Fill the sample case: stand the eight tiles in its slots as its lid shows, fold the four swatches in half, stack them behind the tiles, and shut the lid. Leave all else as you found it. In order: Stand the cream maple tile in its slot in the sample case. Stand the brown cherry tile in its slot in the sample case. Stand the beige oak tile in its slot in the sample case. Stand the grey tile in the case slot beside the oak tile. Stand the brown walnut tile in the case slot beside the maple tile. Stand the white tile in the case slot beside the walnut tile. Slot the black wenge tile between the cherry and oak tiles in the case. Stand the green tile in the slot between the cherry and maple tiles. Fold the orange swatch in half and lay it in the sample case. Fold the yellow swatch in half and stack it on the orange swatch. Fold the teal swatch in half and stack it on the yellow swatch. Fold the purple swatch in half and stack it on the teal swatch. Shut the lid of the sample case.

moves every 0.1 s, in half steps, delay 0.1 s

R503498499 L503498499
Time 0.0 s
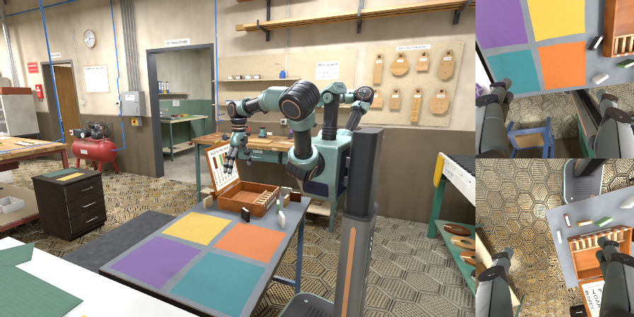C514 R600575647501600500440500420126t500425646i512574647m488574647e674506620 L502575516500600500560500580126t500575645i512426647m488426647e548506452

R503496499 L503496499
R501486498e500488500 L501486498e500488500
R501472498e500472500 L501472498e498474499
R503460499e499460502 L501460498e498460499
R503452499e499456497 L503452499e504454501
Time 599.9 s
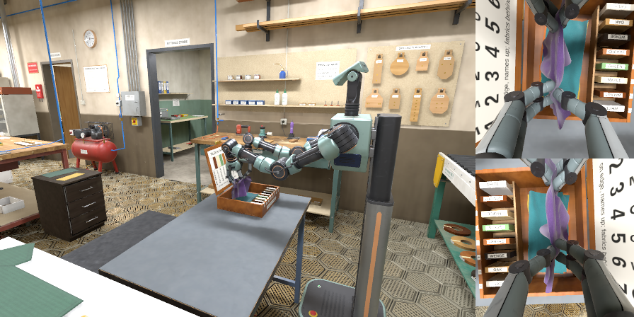C514 R509627642486595471409500542000t500496647i512508648m488507647e593588638 L497626616512596527591500458000t500506643i512493645m488494645e557590561

R493496517 L493496517 B491507499
R492496518 L492496518 B490508499
R489496522 L489496522 B489509499
R488498524 L488498524 B489509499
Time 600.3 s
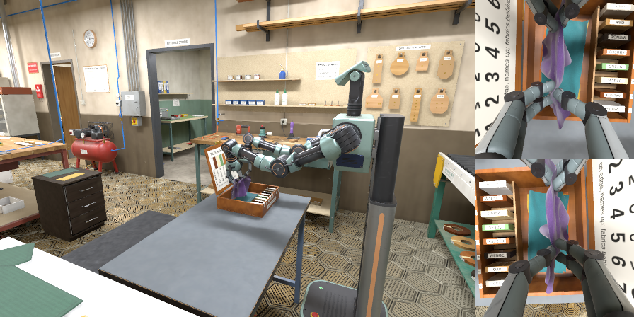C514 R509627642486595471410500543000t500496647i512508648m488507647e593584637 L497627616513596527590500457000t500506643i512493645m488494645e556584559

R490498524 L489498522 B489509499
R491498522 L492498518 B490508500
R493496515 L494496513 B492506500
R497496510 L497496510 B495504500
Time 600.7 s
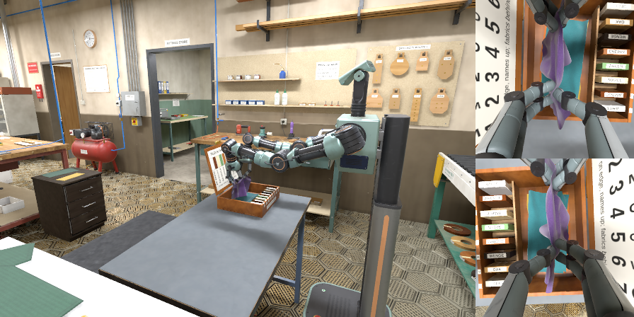C514 R509627642486595471410500543000t500496647i512508648m488507647e594578637 L497627616513596527590500457000t500506643i512493645m488494645e556577556

R500498506
hold
hold
hold
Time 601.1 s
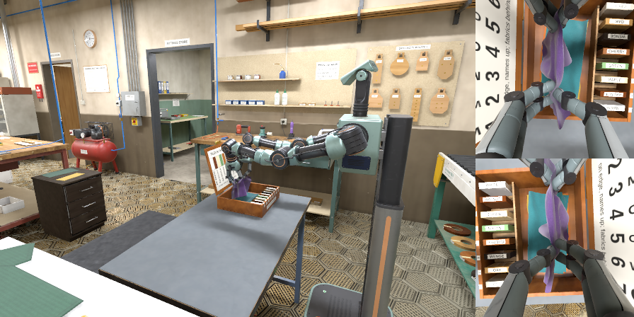C514 R509627642486595471410500543000t500496647i512508648m488507647e594577637 L497627616513596527590500457000t500506643i512493645m488494645e556575556

hold
hold
hold
hold
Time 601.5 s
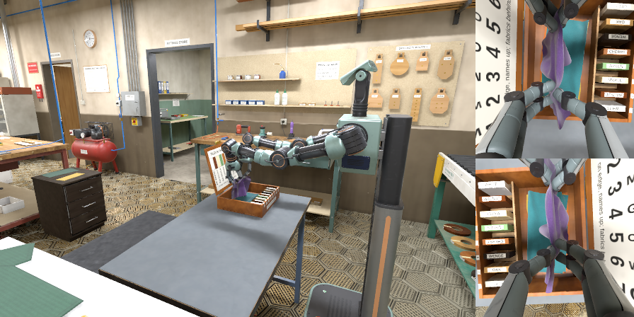C514 R509626642486595471410499543000t500496647i512508648m488507647e594577636 L497626616513596527590500457000t500506643i512493645m488494645e556575556

hold
hold
hold
hold
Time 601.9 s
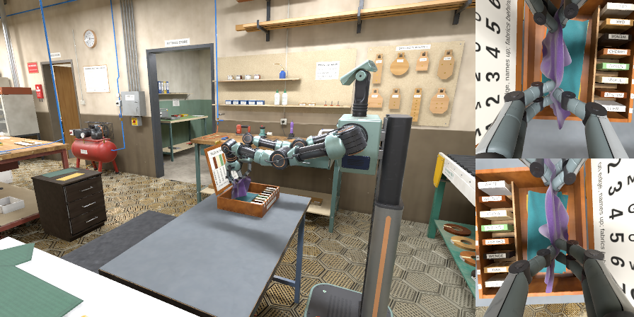C514 R509627642486595471410499543000t500496647i512508648m488507647e594577637 L497627616513596527590500457000t500506643i512493645m488494645e556575556

R504496499505500497500 L505496497502500501500
R503494499509500492500 L505494497504500501500
R501492496511500491500 L504494495506500502500
R503492497512500489500 L501494496506500502500
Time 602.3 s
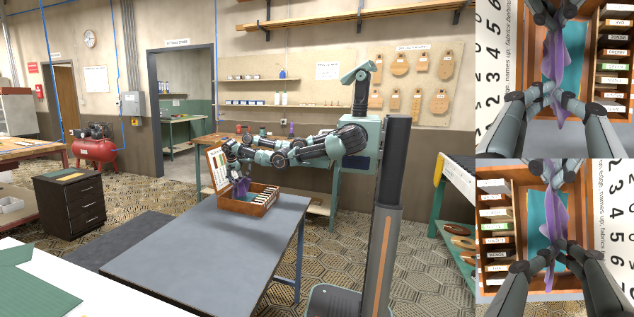C514 R509626642489596475410501543000t500496647i512508648m488507647e592573636 L497626616512595528590501457000t500506643i512493645m488494645e556578555

R505494497512500489500 L503494497506500502500
R504492499511498491500
R507494498508498494500e482428503 L503494497504500501500
R509494499505500497500e489440503 L503494497504500501500
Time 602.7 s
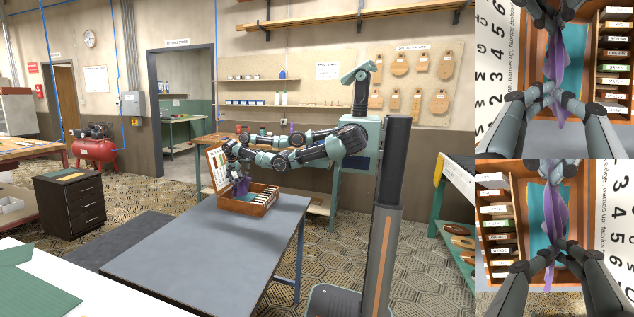C514 R508626642496598483409504542000t500496647i512508648m488507647e589560635 L497625616511594531590504457000t500506643i512493645m488494645e557580554

Re493464502 L504496495504500501500
L503496497
hold
hold
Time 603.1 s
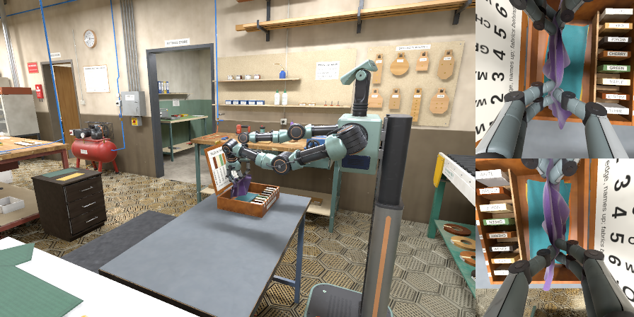C514 R508625642497599484410504543000t500496647i512508648m488507647e588554635 L497625616511594533590505457000t500506643i512493645m488494645e558581554

hold
hold
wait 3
R502496501503500503500e508554494 L500496500503500505500
R502496501506500508500e512596489 L496496501504500508500
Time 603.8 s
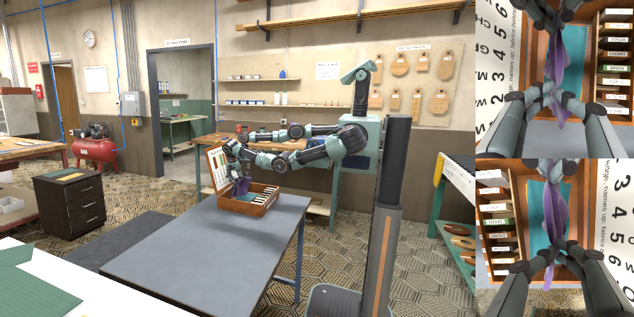C514 R508625642497599484410504543000t500496647i512508648m488507647e588557635 L497625616510594533590505457000t500506643i512493645m488494645e558582554

R506498502506500508500 L493496502505500510500
R503496503505500510500 L493494502505500510500
R499498504508500513500 L491498503506500513500
R496498505510500516500 L486498504510500516500
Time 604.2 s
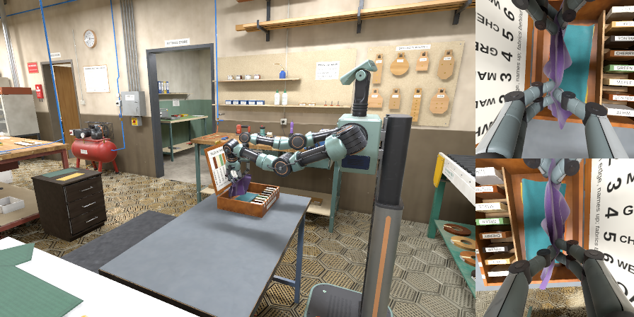C514 R507625643490599488410496543000t500496647i512508648m488507647e592573632 L495625617504593537590513458000t500506643i512493645m488494645e559585553

R491498508510500516500 L484498505510500516500
R487500508508500513500 L481500507508500515500
R486502510507500511500 L481502507506500513500
R484504510507500511500 L481504507505498512500
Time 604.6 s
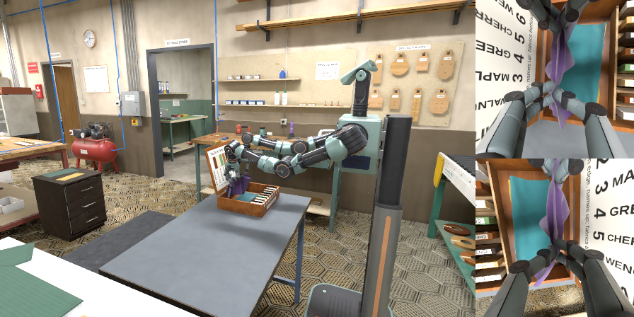C514 R504625645480598494411484542000t500496647i512508648m488507647e593578630 L491625619494591542588525459000t500506643i512493645m488494645e561587553

R486506510505500510500 L484504505503498509500
R487506508504500508500 L484506505503500509500
R491510508502500507500 L488508505
R494512506503500505500 L491510501503500505500
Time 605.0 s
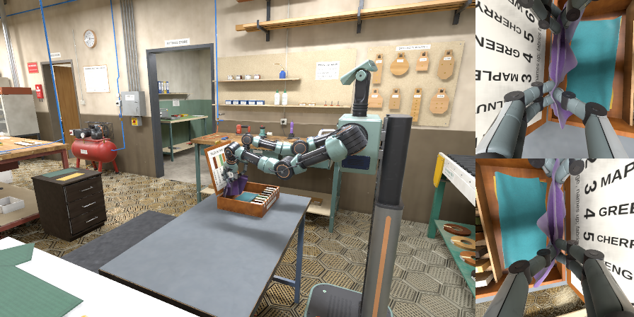C514 R500626646474597497412478541000t500496647i512508648m488507647e593578630 L487627621489589544586531460000t500506643i512493645m488494645e560587553

R499516504 L496514499
R504514501 L501516496500500500500
R509516499501500498500 L506516494
R514516496499500496500 L511514491499500497500
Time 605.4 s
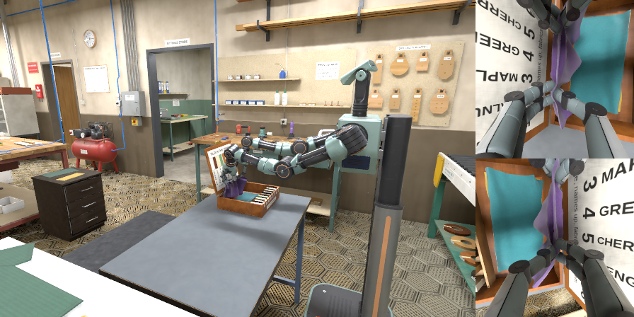C514 R499630647473596497412476541000t500496647i512508648m488507647e593579630 L486630621488589545586532460000t500506643i512493645m488494645e560587552

R516516495497500495500 L516516490497500495500
R519514493497500495500 L516512490497500495500
R521516494497500495500 L518514489497500495500
R521516492497500495500 L518514489497500495500
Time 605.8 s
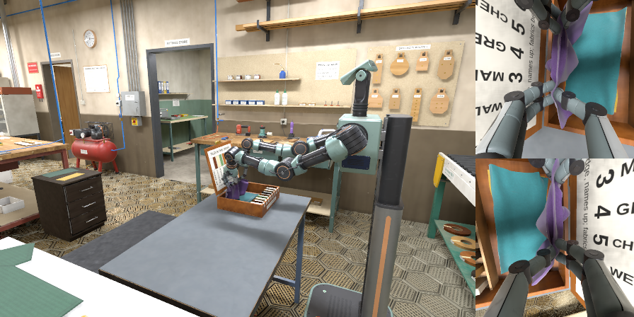C514 R502633646476597496411480541000t500496647i512508648m488507647e594581630 L488633620491589544587529459000t500506643i512493645m488494645e562590552

R521516492497500495500 L518514489497500495500
R521516492498500493500 L518514489497500495500
R521516492498500493500 L520516490497500495500
R521516492498502493500 L518516489497500495500
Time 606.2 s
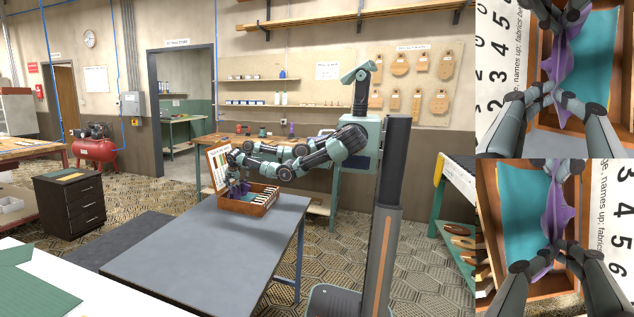C514 R505637644479598494411484542000t500496647i512508648m488507647e595583629 L492637618494590542588525459000t500506643i512493645m488494645e563592551

R523516493497502495500 L519516487496500492500
R521516492497500495500 L521516488496500492500
R521518492498500493500 L521516488498500493500
R521518492498500493500 L520516490497500495500
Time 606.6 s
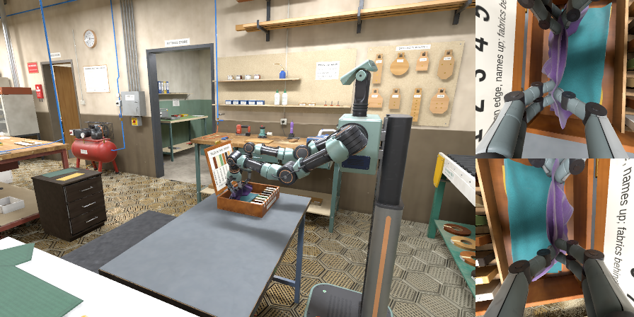C514 R509640642483598492410488542000t500496647i512508648m488507647e597586628 L496640617498592540589520458000t500506643i512493645m488494645e565594551

R523516493498500493500 L518516489497500495500
R521516494497500495500 L518516489497500495500
R521516494498500493500 L518516489497500495500
R521516492498500493500 L518514489495500494500
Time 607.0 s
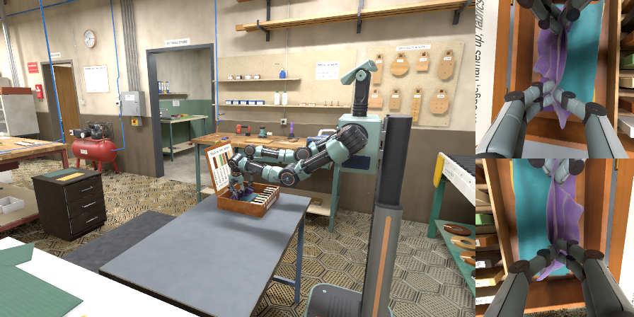C514 R512644641487599491410492543000t500496647i512508648m488507647e598588628 L499644615501592539589517458000t500506643i512493645m488494645e566596550

R521514492498500493500 L518514489496500492500
R521514494497500495500 L518512489498500493500
R518514495497500495500 L518514489497500495500
R518514495498500493500 L518512491497500495500
